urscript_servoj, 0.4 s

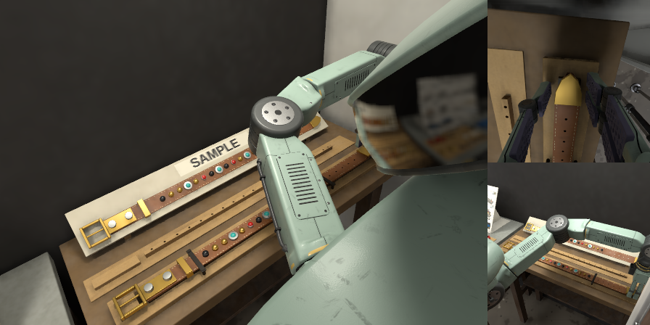R joints 17 109 92 75 71 93 -7, 561 -495 35, 0 0 -100, -100 -8 0, 46. Torso joints 579. Base. Camera 139 205 576, 67 -44 -60, -60 -80 -8
servoj([0.3032, 1.9085, 1.6115, 1.3046, 1.2388, 1.6239, -0.1162])
rq_move(157)
set_torso([0.579])
set_base([0.000, 0.000, 0.0000])

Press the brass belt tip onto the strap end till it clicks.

servoj([0.2896, 1.9192, 1.6017, 1.3168, 1.2302, 1.6316, -0.1179])
rq_move(229)
set_base([0.000, 0.000, 0.0001])
